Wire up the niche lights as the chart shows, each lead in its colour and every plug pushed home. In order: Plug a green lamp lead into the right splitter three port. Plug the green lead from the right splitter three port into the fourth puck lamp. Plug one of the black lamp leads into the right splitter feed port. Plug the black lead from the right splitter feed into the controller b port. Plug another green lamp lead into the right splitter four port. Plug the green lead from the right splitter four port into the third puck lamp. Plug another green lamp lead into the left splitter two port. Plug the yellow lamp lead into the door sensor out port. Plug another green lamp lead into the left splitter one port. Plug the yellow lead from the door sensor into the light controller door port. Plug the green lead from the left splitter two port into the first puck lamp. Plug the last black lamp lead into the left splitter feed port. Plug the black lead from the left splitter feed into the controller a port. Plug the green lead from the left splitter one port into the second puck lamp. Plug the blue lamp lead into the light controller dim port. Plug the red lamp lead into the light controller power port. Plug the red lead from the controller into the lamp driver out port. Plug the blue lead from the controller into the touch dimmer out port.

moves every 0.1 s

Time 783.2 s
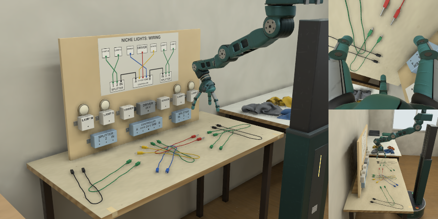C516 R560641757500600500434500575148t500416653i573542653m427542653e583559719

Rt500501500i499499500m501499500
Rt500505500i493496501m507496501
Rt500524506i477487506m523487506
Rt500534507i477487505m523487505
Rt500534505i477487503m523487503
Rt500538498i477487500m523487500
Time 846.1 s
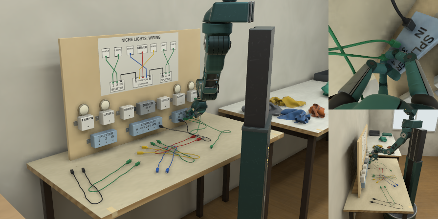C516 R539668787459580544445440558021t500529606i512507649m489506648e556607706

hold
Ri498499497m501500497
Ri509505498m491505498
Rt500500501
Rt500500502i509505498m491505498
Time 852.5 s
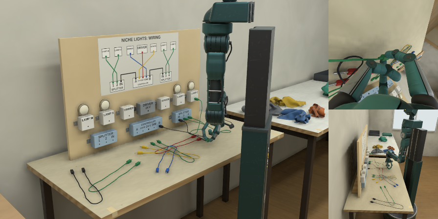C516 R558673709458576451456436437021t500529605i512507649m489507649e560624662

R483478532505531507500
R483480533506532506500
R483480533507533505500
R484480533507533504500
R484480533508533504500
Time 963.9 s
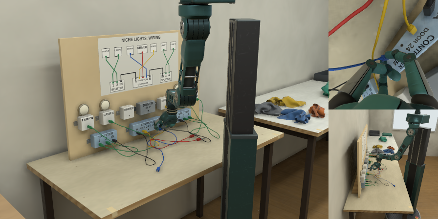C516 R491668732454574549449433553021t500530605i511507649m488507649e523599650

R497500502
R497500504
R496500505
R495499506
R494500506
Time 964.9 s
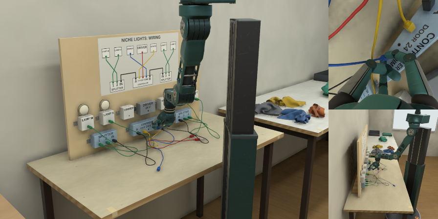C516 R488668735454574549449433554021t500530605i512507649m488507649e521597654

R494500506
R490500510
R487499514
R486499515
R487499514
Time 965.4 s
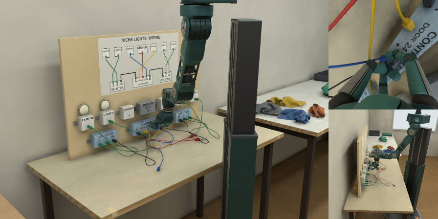C516 R486668737454575548449433554021t500529605i512507648m488507648e519595658

R490499511t500500499
R496498505
R500498500
R501498499t500500501
Rt500500502
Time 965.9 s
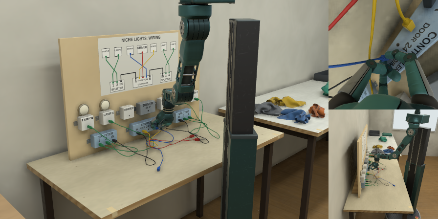C516 R486668737454574549449433554021t500530605i512507648m488507648e520596656

hold
hold
Ri509505498m491505498
hold
Rt500500499i509505498m491505498
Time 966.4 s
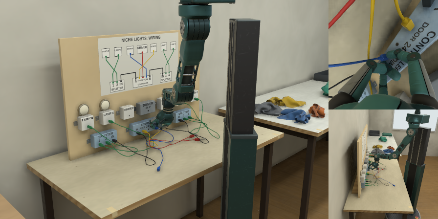C516 R486667737454574549449432553030t500529606i517510646m482510646e520596656

Rt500500498i512507500m489506500
Ri505503504m496502504
Rt500499500i500500504m501499504
Rt500500501i495497503m505497503
Ri496498503m503498503
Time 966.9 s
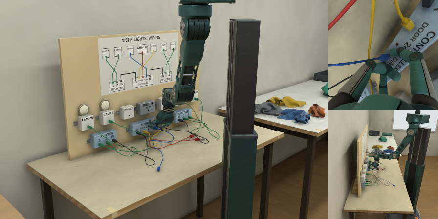C516 R486668737454574549449433553035t500529605i521512650m479512650e520596656

Rt500500501
Rt500500501
hold
hold
R502495497
R503487493
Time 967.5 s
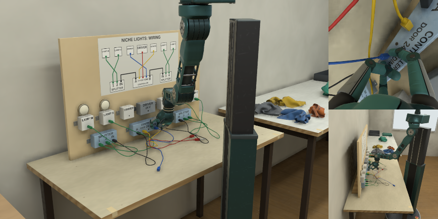C516 R487666736454574549449433553035t500529607i520512652m479512652e521597656

R506475486500501500500
R510465480499504500500
R516462475499512500500
R521465472499521499500
R526475474498529499500
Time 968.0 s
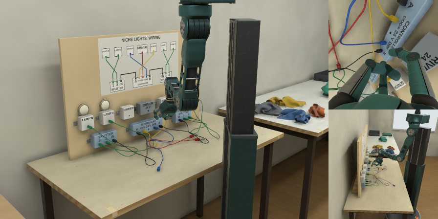C516 R496648724467575557462434565035t500529607i520512652m479512652e524602641

R529486480498535499500
R532496486497538500500
R533502491497538500500
R534506495497538500500
R535508498497538500500
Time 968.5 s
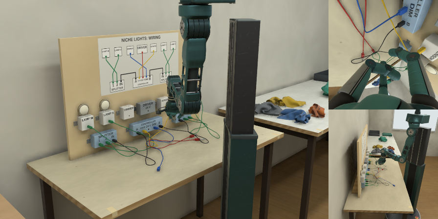C516 R514648719510578561513438577035t500529607i520512652m479512652e526604634

R535511501497537501500
R536514503498537501500
R536519505498536501500
R535524508498533501500
R532532509498528501500
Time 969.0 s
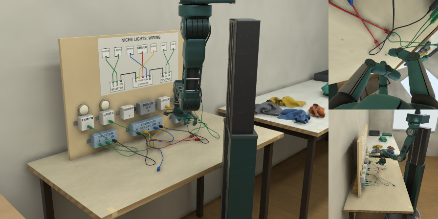C516 R535659721543581540559442555035t500529607i520512652m479512652e527602641

R527537508499522501500
R517533505500513501500
R507524502
R501512500
R499503499500500500500
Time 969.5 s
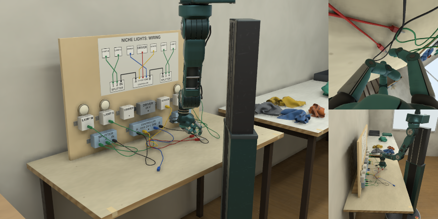C516 R541671723548582532568442545035t500529607i520512652m479512652e529600648

R499500499
hold
R500500500500501500500
R499501502500506500500
R497502503500512500500
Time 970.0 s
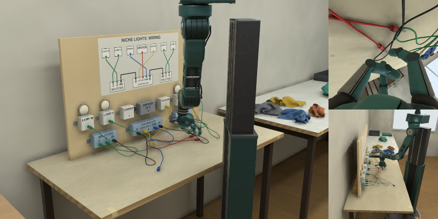C516 R541672723550582528571442541035t500529607i520512652m479512652e528600649

R495503505500519500500
R495506506500524501500
R496512506500521501500
R497517504500516500500
R498517502500509500500
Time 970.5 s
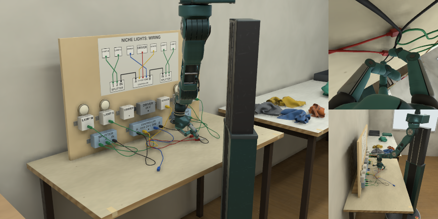C516 R539678725557582509581442514035t500529607i520512652m479512652e526594661

R500513501
R504507500
R507502500
R505500500
R502500500
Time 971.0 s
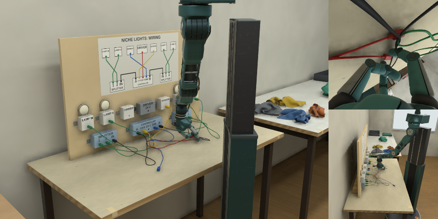C516 R540681725557582509581443513035t500529607i520512652m479512652e527592664

hold
hold
Ri495497500m505497500
R501500500i484491494m516491494
Ri481489489m519489489
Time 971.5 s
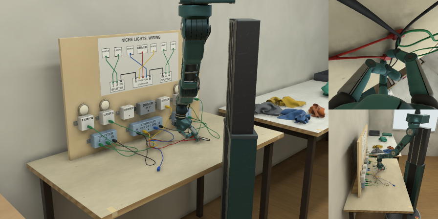C516 R541681725557582509581443513023t500529607i513508650m487508651e527592664

Ri481489488m519489488
Ri482489487m518489487
Ri482490487
hold
Rm518490487
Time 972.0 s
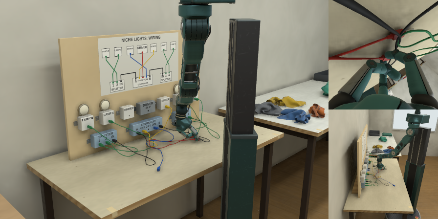C516 R541681725557582509581443513021t500529607i511507648m488507649e527592664

Rt500500498
hold
hold
hold
R492499496500498500500
R483499491501495500500
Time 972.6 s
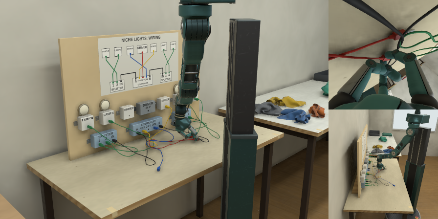C516 R538680724556582510581443515021t500529605i511507648m488507649e526593663

R471497484500488500500
R464493478500481499500
R465485475500474499500
R471478476500470499500
R479472479501467500500
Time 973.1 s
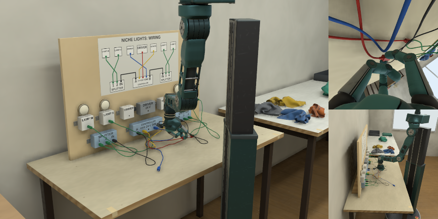C516 R523674714549581531569442543021t500529605i512507648m488507649e524602643

R485470481501464500500
R487470484500462499500
R488472486500461499500
R487474489500461499500
R485477492501460499500
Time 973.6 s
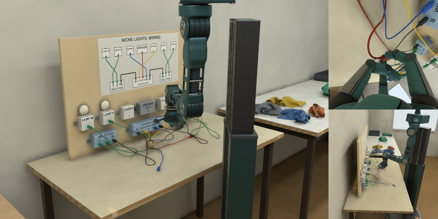C516 R513657706513581558519441578021t500529605i511507648m488507649e528605625

R483482498501459499500
R481488503501459500500
R477493509500460500500
R473499515500462500500
R471506521500466500500
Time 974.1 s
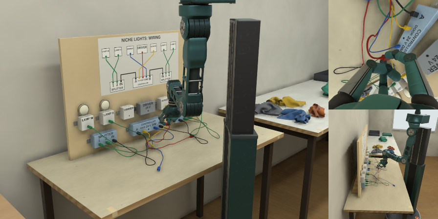C516 R500653710471580552462440570021t500529605i511507648m488507649e528605628

R470511524501472500500
R474515522501482500500
R480518518500490500500
R488519512500495500500
R493519508
